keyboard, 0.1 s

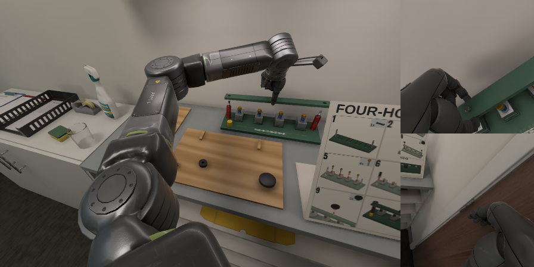R 448 179 -259, 0 100 0, 88 0 47, 96, tips 15 -12 123, 21 106 124, 4 106 125, -13 107 122, -28 104 102. L 247 358 579, 0 100 0, -32 0 -95, 15, tips 16 -25 124, 16 -66 126, 7 -45 62, -10 -42 56, -22 -42 51. Base. Head 62 39. Camera 490, -5 66 75, 100 8 0

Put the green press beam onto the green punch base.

L> f2 j1 x15
